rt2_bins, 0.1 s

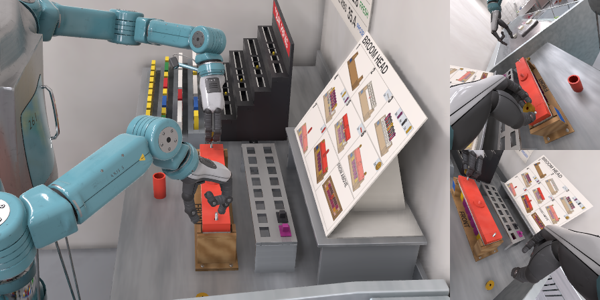R 490 -264 203, 1 0 -100, 90 44 1, 24, tips 15 19 124, 16 74 126, 6 43 74. L 506 131 142, 0 -1 -100, -17 99 -1, 18, tips 15 -32 124, 24 -64 125, 7 -65 125. Base. Camera 461 -1185 899, 5 85 -52, 100 -5 2

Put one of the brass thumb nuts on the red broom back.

0 128 128 128 128 128 128 190 128 128 128 128 128 128 128 128 128 128 128 126 128 128 128 246 128 128 128 128 128 128 128 128 128 128 128 128
